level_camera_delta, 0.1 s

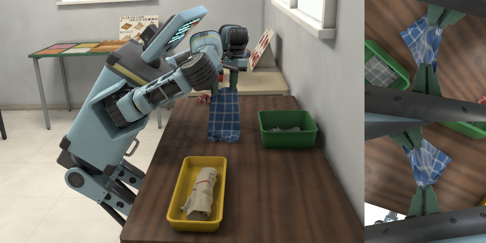R 105 446 1506, 13 99 5, 46 -2 -89, 5. L 184 446 1545, -11 99 -8, -45 2 89, 2. Base. Camera 645, -2 35 93, 100 6 0

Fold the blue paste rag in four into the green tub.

R509475484499485499499 L503476495499485499501
